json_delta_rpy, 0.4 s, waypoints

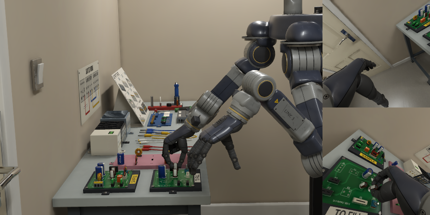R 441 2 850, 1 -2 -100, 93 -36 2, 8, tips 15 34 124, 24 57 125, 6 57 125, -10 43 56, -22 42 51. L 401 430 955, 0 0 -100, -100 0 0, 96, tips 15 12 123, 21 -106 124, 4 -106 125, -13 -107 122, -28 -104 102. Base. Camera 692 1740 1339, -12 -98 -17, -99 13 -3

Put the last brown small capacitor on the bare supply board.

{"right": {"position": {"x": 0.5, "y": -1.1, "z": -1.2}, "rotation": {"roll": 0.0, "pitch": 0.0, "yaw": 0.1}, "grip": 0.00, "thumb": {"thumb_x": 1.0, "thumb_y": 9.0, "thumb_z": -3.0}, "index": {"index_x": -0.9, "index_y": -3.9, "index_z": -1.3}, "middle": {"middle_x": 0.2, "middle_y": -4.4, "middle_z": -2.3}, "ring": {"ring_x": -0.1, "ring_y": 0.1, "ring_z": -0.4}, "little": {"little_x": 0.3, "little_y": 0.1, "little_z": 0.2}}, "left": {"position": {"x": 0.0, "y": 0.1, "z": -0.1}, "rotation": {"roll": 0.0, "pitch": -0.1, "yaw": 0.0}}}
